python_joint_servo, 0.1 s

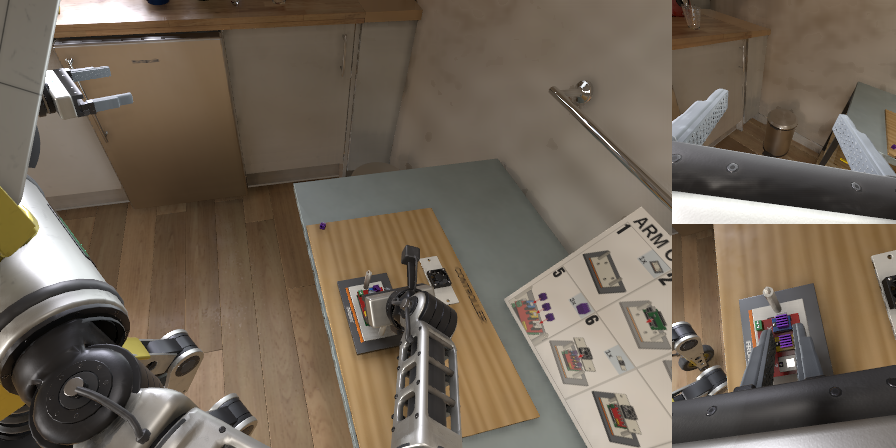R joints 93 74 -108 106 -67 41 -42, 464 -260 76, 33 55 -77, 86 -51 0, 20. L joints -20 22 65 142 -102 64 -19, 339 413 254, 99 -8 -14, -9 -100 -3, 110. Torso joints 344. Base. Camera 112 -441 726, 49 43 -76, 71 -71 5
right.servo_j([1.617, 1.292, -1.894, 1.842, -1.175, 0.719, -0.735])
right.gripper.move(0.020)
left.servo_j([-0.353, 0.389, 1.130, 2.486, -1.786, 1.122, -0.324])
left.gripper.move(0.110)
torso.move(0.344)
base.move(0.000, 0.000, 0.000)

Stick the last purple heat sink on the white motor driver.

right.servo_j([1.639, 1.269, -1.846, 1.812, -1.104, 0.809, -0.811])
right.gripper.move(0.036)
left.servo_j([-0.353, 0.390, 1.129, 2.485, -1.787, 1.121, -0.324])
